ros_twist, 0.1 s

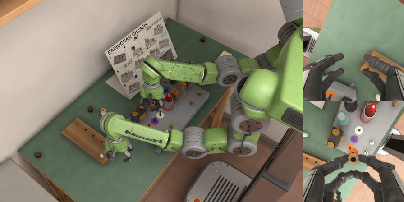R 464 182 241, -1 -1 -100, -89 -46 2, 15, tips 19 -15 145, 18 16 145, -18 5 141, -18 -5 141. L 464 418 146, -1 0 -100, 88 48 -1, 42, tips 18 29 147, 18 -29 147, -18 -29 146, -18 28 147. Base. Camera 11 806 1341, 35 -47 -81, -80 -60 1

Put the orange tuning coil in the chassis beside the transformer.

right_twist: {linear: {x: -0.005, y: 0.070, z: -0.194}, angular: {x: 0.05, y: -0.06, z: 0.09}}
right_gripper: {position: 0.000}
right_thumb: {thumb_x: 0.000, thumb_y: 0.000, thumb_z: 0.000}
right_index: {index_x: 0.000, index_y: 0.000, index_z: 0.000}
right_middle: {middle_x: 0.000, middle_y: 0.000, middle_z: 0.000}
right_ring: {ring_x: 0.000, ring_y: 0.000, ring_z: 0.000}
left_twist: {linear: {x: 0.000, y: 0.000, z: 0.000}, angular: {x: 0.00, y: 0.00, z: 0.00}}
left_gripper: {position: 0.042}
left_thumb: {thumb_x: 0.000, thumb_y: 0.000, thumb_z: 0.000}
left_index: {index_x: 0.000, index_y: 0.000, index_z: 0.000}
left_middle: {middle_x: 0.000, middle_y: 0.000, middle_z: 0.000}
left_ring: {ring_x: 0.000, ring_y: 0.000, ring_z: 0.000}
cmd_vel: {linear: {x: 0.000, y: 0.000}, angular: {z: 0.00}}
